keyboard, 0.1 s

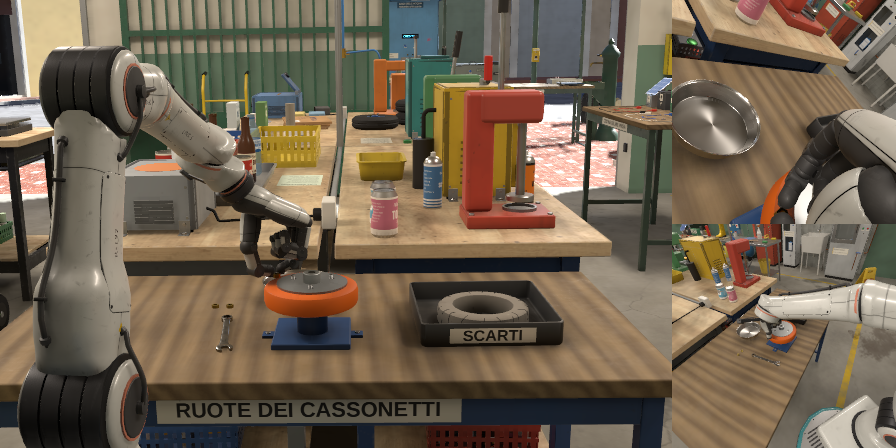R -116 421 1404, 3 100 3, 82 -4 58, 0, tips 25 51 154, 26 80 157, 9 62 93, -14 58 83, -30 58 75. Base. Camera 523, 0 22 97, 100 2 0

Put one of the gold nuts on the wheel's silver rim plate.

> r7 q1 thumb 0 -1 1 ring 0 1 -1
